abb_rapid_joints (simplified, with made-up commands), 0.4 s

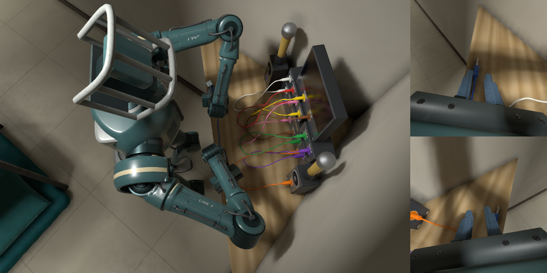R joints 91 33 -126 136 55 -116 -10, 325 -266 914, 36 -68 -63, -88 -47 1, 24. L joints 98 9 -137 119 89 -95 16, 293 223 869, 2 77 -63, 100 -3 -1, 24. Torso joints 408. Base. Camera 247 -410 1981, -1 35 -94, 99 -10 -5
T_ROB_R: MoveAbsJ [91.4,33.4,-126.0,136.4,55.5,-115.6,-10.3], v10, fine, tool0;
T_ROB_R: g_MoveTo 24.0;
T_ROB_L: MoveAbsJ [98.1,9.1,-137.0,119.1,89.3,-95.0,15.6], v10, fine, tool0;
T_ROB_L: g_MoveTo 24.1;
Set_torso [407.6];
Set_base [0.0,0.0,0.0];

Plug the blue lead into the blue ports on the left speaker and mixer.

T_ROB_R: MoveAbsJ [92.0,25.7,-130.0,128.2,71.9,-108.7,7.2], v100, fine, tool0;
T_ROB_L: MoveAbsJ [95.0,10.8,-137.8,118.8,86.8,-95.1,17.5], v60, fine, tool0;
Set_torso [406.3];
